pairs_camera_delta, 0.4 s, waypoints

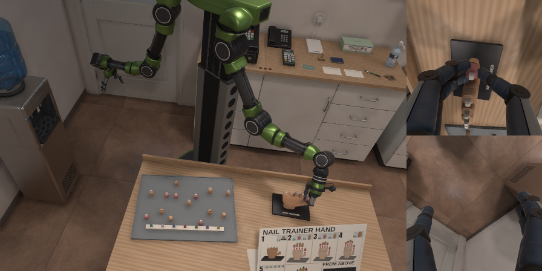R -609 -336 2135, -6 70 71, -72 46 -51, 126, tips 0 -75 146, 12 74 147, -12 74 147. L 489 298 1479, -7 64 77, -17 75 -64, 9, tips 0 12 143, 12 -14 146, -12 -13 146. Base. Camera 2182, 6 -70 -71

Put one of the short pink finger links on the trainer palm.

R: position x=+0 y=+0 z=+0 rotation rx=-0.1 ry=+0.0 rz=+0.0 | L: position x=+0 y=+2 z=+2 rotation rx=+0.0 ry=+0.0 rz=+0.0 grip=-9 thumb thumb_x=+0 thumb_y=-9 thumb_z=-4 index index_x=+0 index_y=+10 index_z=-4 middle middle_x=+0 middle_y=+8 middle_z=-3 | base forward=+0 left=+0 turn_left=+0.0
